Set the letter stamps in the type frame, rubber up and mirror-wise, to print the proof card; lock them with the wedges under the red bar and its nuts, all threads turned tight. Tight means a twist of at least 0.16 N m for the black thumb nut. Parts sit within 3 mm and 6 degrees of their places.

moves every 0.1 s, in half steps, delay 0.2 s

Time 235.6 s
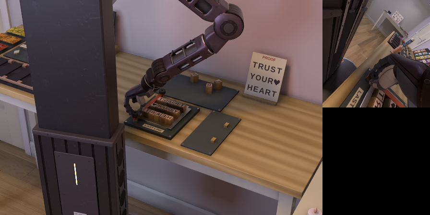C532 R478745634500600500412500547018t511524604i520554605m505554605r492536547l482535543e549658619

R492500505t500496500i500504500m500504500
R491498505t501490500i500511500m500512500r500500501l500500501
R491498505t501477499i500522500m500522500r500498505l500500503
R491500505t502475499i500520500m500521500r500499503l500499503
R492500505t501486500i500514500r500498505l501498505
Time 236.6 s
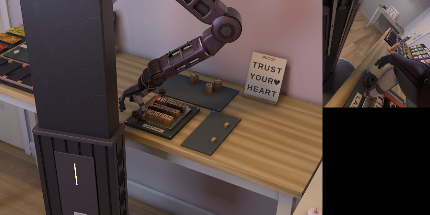C532 R476745635500600500415500552069t512498604i520579605m505579606r492534554l482533548e548659619

R492498505
R492500505
R492500505
R488500503
R476500501
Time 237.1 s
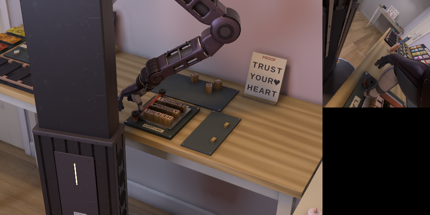C532 R474745636500600500415500552068t512499604i520579605m505580606r492534556l482533550e547660620

R470500499
R468498502
R473498509t500505501
R478500517t499507501
R487500524
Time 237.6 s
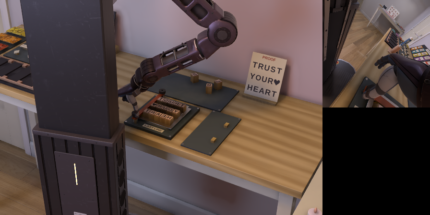C532 R469745636500600500415500553073t514495604i520579605m505580606r492534556l482533550e544664621

R495500527t496508501
R505500528t493506501
R515500524t491503500
R522502516t491500500
R525502505t494497499
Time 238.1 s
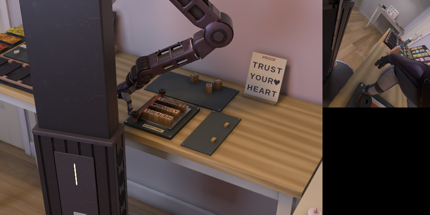C532 R466745641500600500415500553064t518503605i520579605m505580606r492534556l482533550e543665624

R521500494t498495499
R517500486t501493499
R508500481t503494500
R500500478t505493500
R491500477t507494500
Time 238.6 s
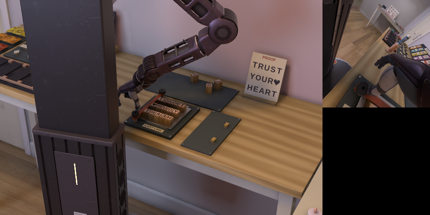C532 R472745641500600500415500552063t507504605i520579605m505580606r492534556l482533550e546662623

R484500480t509496500
R476500487t510500500
R471498495t509503501
R472498505t506506501
R478500517t502506501e490512519
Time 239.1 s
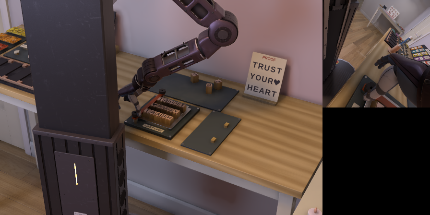C532 R470745637500600500415500552074t511493603i520579605m505580606r492534556l482533550e545663620

R488500521t499505501
R495500525t497505501
R505500524t494503500
R515500523t492503500
R522502516t490500500
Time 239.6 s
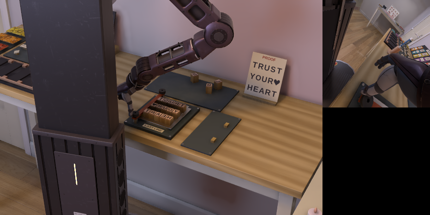C532 R466745640500600500415500553068t522499605i520579605m505580606r492534556l482533550e543666624

R525502507t489496500
R524502495t490493499
R521502486t492489498
R512502479t497488498
R503502475t501489499
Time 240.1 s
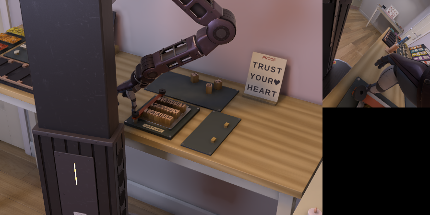C532 R470745642500600500415500553059t510508605i520579605m505580606r492534556l482533550e545663624

R493500477t504491499
R484500480t507494500
R479500488t508499500
R475500497t508502501
R475500507t507505501
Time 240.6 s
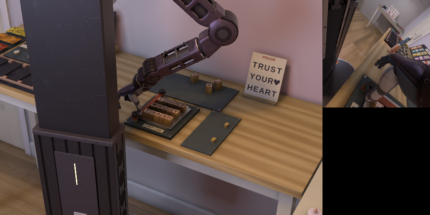C532 R471745637500600500415500552074t506493603i520579605m505580606r492534556l482533550e545663620

R477500515t504506501
R486500522t500507501
R495500527t498507501
R505500526t495506501
R515500524t492505501
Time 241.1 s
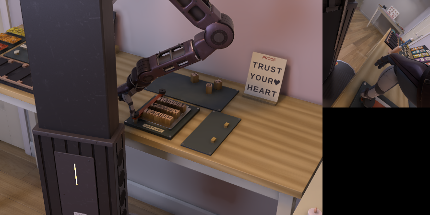C532 R466745638500600500415500553072t519495604i520579605m505580606r492534556l482533550e543666622

R522502518t490502500
R525502507t489498500
R524502497t491494499
R523502487t493490499e511486493
R514502480t497489499
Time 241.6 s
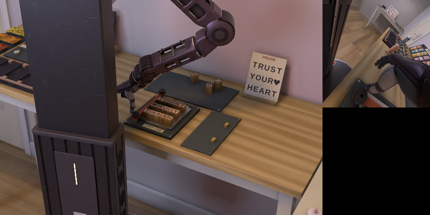C532 R469745642500600500415500553058t514509605i520579605m505580606r492534556l482533550e544664624

R503502475t501488499
R498500480t504490499
R497500488t507493499
Rt508498500
Rt506502501
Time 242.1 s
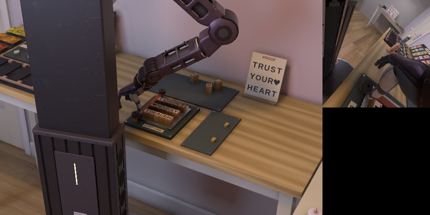C532 R472746638500600500415500552071t504496603i520579605m505580606r492534556l482533550e546662621

Rt503505501
R494500499t502506501
R485502494t501506501
R477502493t502506501
R472500499t502507501
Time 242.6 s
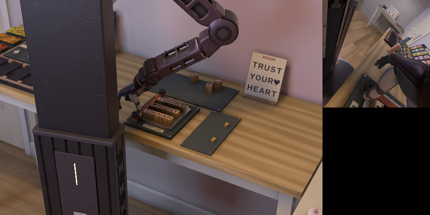C532 R472746638500600500415500552072t512495604i520579605m505580606r492534556l482533550e546662620

R473500509t502509502
R478500517t500510501
R489500523t498509501
R497500527t496506500
R505500526t494503500
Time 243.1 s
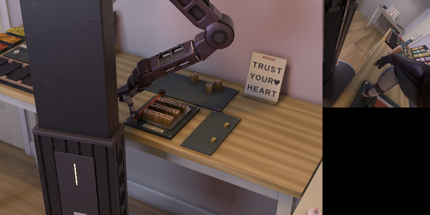C532 R467746637500600500415500553068t517499605i520579605m505580606r492534556l482533550e543666621

R513500523t493501500
R517500512t497497500
R523500503t498494500
R519500494t500493500
R517502486t501491499
